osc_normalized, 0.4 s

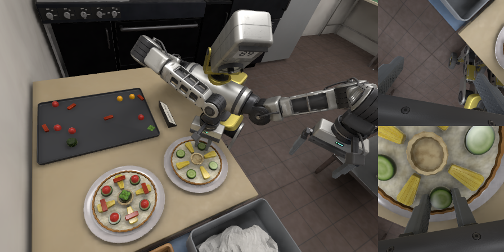R 295 93 38, 0 0 -100, 21 -98 0, 33. L 292 413 235, 0 0 -100, 0 -100 0, 110. Base. Camera 772 232 675, -61 -27 -74, -54 83 14

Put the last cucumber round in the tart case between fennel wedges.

[0.000, 0.000, -0.020, 0.000, 0.000, 0.000, 0.13, 0.000, 0.000, 0.000, 0.000, 0.000, 0.000, -1.00, 0.000, 0.000, 0.000]
